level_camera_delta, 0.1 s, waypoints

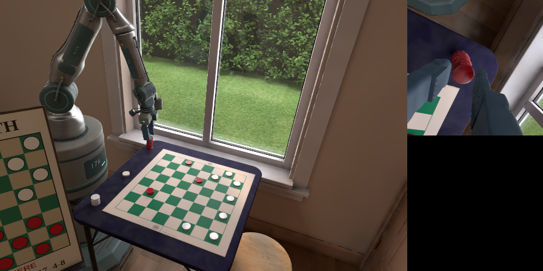R -216 688 1186, 4 97 23, 19 -23 95, 33. Base. Camera 1484, 3 50 87, 100 -7 0

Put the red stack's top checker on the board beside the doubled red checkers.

R500510501 B500499500
